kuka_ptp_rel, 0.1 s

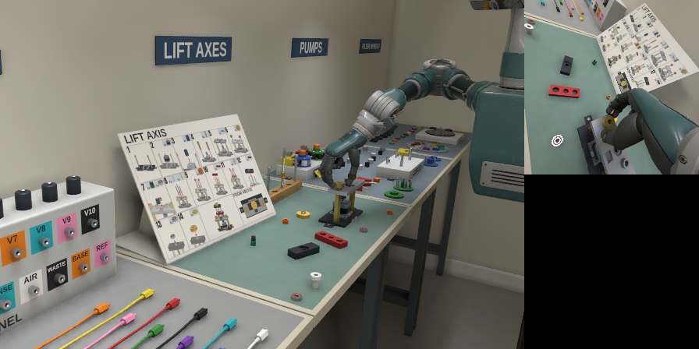R joints 105 50 -110 131 -117 51 -129, 433 -36 119, -1 -1 -100, 76 65 -1, 32, tips 15 23 124, 24 70 125, 6 70 125, -10 41 66, -21 39 60. Torso joints 693. Base. Camera -11 1234 504, 45 -85 -27, -87 -48 5

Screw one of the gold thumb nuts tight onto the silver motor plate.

PTP_REL {A1 -0.03, A2 0.03, A3 -0.02, A4 0.03, A5 -0.06, A6 -0.01, A7 0.02}
GRIP(22.7)
